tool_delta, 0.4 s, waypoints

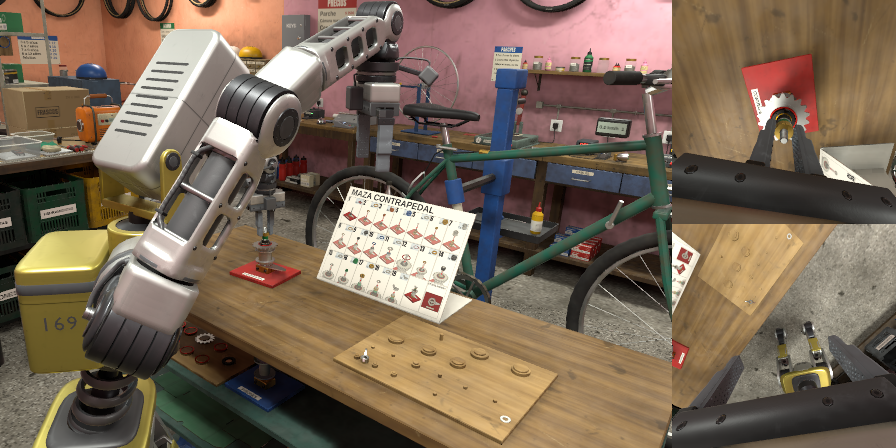R 65 164 883, 0 100 0, 21 0 -98, 110. L -196 519 1529, 0 100 1, 84 0 54, 23. Base. Camera 661, 1 31 95, 100 -3 0

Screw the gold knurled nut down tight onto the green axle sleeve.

R500501500 L499500500500499601477 B500500500
